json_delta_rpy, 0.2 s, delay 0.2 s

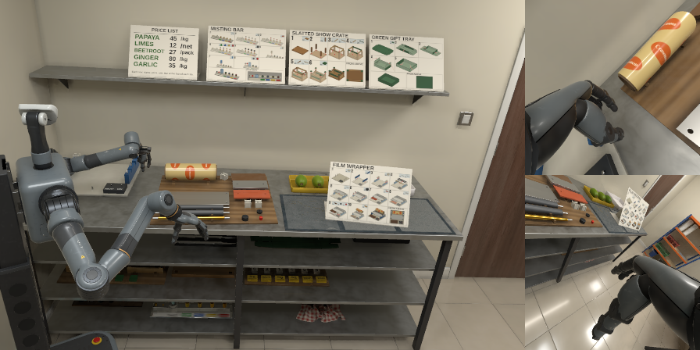R 490 -302 188, 0 -1 -100, 100 -1 0, 96, tips 17 -13 122, 29 106 123, 6 107 125, -18 107 121. L 552 477 149, -1 0 -100, -62 -78 0, 19, tips 17 -22 124, 26 -71 125, 6 -44 75, -13 -40 67. Base. Camera -12 -1598 1131, 48 76 -43, 86 -51 6

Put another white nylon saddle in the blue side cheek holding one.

{"right": {"position": {"x": -0.1, "y": -0.3, "z": -0.1}}, "left": {"position": {"x": 0.4, "y": -0.5, "z": 0.1}}, "base": {"forward": 0.0, "left": 0.0, "turn_left": -5.8}}
